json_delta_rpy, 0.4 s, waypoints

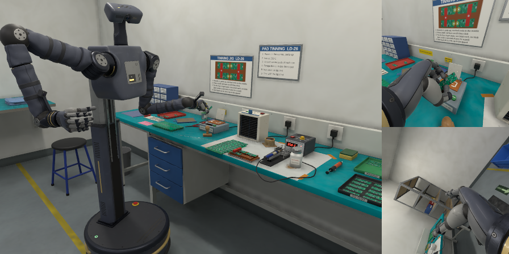R 276 -478 361, 79 59 15, 60 -80 -2, 96, tips 15 -12 123, 21 106 124, 4 106 125, -13 107 122, -28 104 102. L 350 508 170, 51 54 -67, 42 -84 -34, 9, tips 18 -29 107, 18 -63 109, 7 -44 67, -10 -41 60, -21 -41 54. Base. Camera 1013 -1202 579, -41 87 -28, 91 42 -1

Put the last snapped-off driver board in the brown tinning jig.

{"right": {"position": {"x": 0.0, "y": -0.4, "z": -0.2}, "rotation": {"roll": 0.1, "pitch": 0.0, "yaw": 0.0}}, "left": {"position": {"x": -0.3, "y": -0.5, "z": 0.1}, "grip": 0.00, "thumb": {"thumb_x": 0.5, "thumb_y": -2.5, "thumb_z": -1.5}, "index": {"index_x": 0.7, "index_y": 4.6, "index_z": -1.9}, "middle": {"middle_x": 0.0, "middle_y": 0.0, "middle_z": -0.1}, "ring": {"ring_x": -0.2, "ring_y": -0.3, "ring_z": -0.3}, "little": {"little_x": 0.5, "little_y": 0.1, "little_z": -0.1}}, "base": {"forward": 72.1, "left": -6.9, "turn_left": -11.5}}
